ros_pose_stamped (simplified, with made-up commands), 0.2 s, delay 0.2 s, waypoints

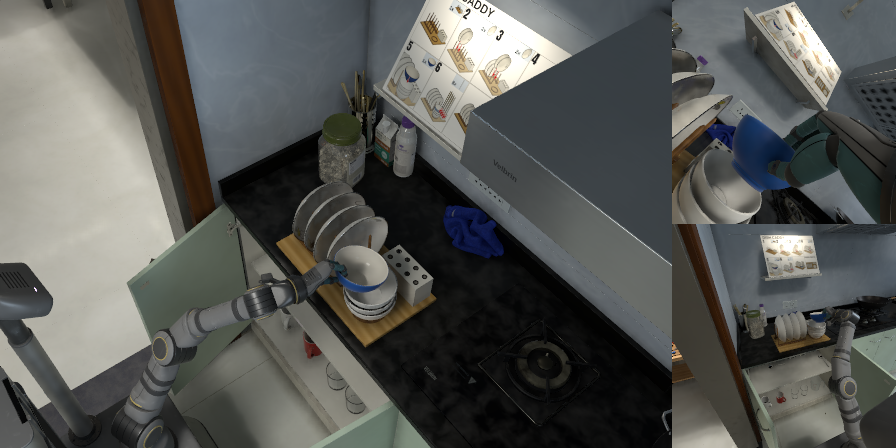R 597 -132 1018, 67 -6 -74, 73 -8 68, 3, tips 12 30 104, 16 47 104, 3 44 104. Base. Camera 34 -867 2323, 39 51 -77, 80 -60 0
pose: {position: {x: 0.5970, y: -0.1322, z: 1.0178}, orientation: {x: 0.693, y: 0.623, z: 0.247, w: 0.266}}
gripper: {position: 0.0031}
thumb: {thumb_x: 0.0122, thumb_y: 0.0298, thumb_z: 0.1035}
index: {index_x: 0.0164, index_y: 0.0466, index_z: 0.1037}
middle: {middle_x: 0.0033, middle_y: 0.0444, middle_z: 0.1043}
base: {forward: 0.0000, left: 0.0000, turn_left: 0.000}

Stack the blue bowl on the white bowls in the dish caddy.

pose: {position: {x: 0.6247, y: -0.1317, z: 1.0002}, orientation: {x: 0.701, y: 0.615, z: 0.239, w: 0.270}}
gripper: {position: 0.0000}
thumb: {thumb_x: 0.0153, thumb_y: 0.0499, thumb_z: 0.0949}
index: {index_x: 0.0174, index_y: 0.0366, index_z: 0.1006}
middle: {middle_x: 0.0038, middle_y: 0.0384, middle_z: 0.1012}
base: {forward: -0.0001, left: -0.0001, turn_left: 0.000}
